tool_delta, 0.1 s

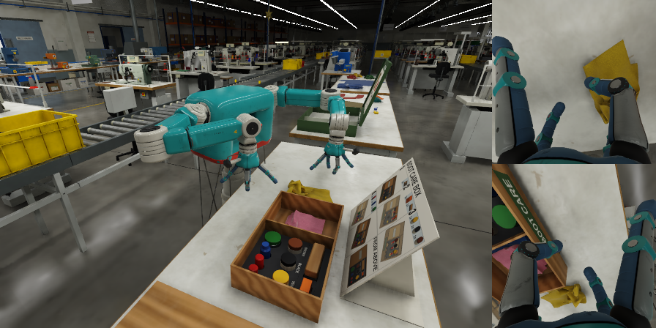R 4 453 782, 0 100 -1, 6 1 100, 46, tips 0 -29 123, 93 0 112, 0 30 123, -96 0 108. L 377 508 1003, 0 100 1, 11 1 -99, 43, tips 0 28 123, 92 0 112, 0 -28 123, -93 0 112. Base. Camera 616, 0 43 90, 100 1 0

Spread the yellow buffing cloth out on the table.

R484516499500500483501t500500500i503500496m500500500r500500500 L493518510499500504501t500500500i503500497m500500500r496500497 B500500500
